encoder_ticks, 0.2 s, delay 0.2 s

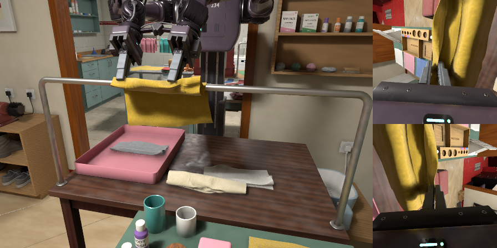R joints 89 20 -83 56 -55 -22 23, 786 -114 395, 67 9 -74, 74 0 67, 2. L joints 103 3 -117 49 -47 -2 51, 786 24 395, 67 -9 -74, -74 0 -67, 13. Torso joints 891. Base. Camera 1380 200 510, -91 -22 -35, -24 97 0
3057,2279,1107,2681,1427,1794,2312,2,3219,2078,722,2601,1517,2023,2625,13,891,0,0,2048

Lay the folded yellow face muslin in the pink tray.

3059,2278,1107,2679,1426,1793,2312,14,3221,2079,722,2601,1517,2023,2624,14,891,0,0,2048
